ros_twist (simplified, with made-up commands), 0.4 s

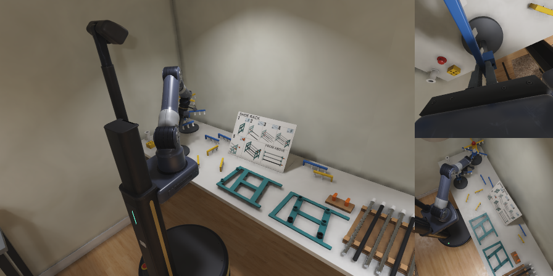R 447 317 202, -35 12 -93, -33 -94 0, 11. Base. Camera -639 -879 960, 66 58 -48, 62 -78 -10

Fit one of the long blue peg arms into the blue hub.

twist: {linear: {x: -0.007, y: 0.000, z: -0.040}, angular: {x: -0.01, y: -0.01, z: 0.02}}
gripper: {position: 0.000}
cmd_vel: {linear: {x: 0.000, y: 0.000}, angular: {z: 0.000}}
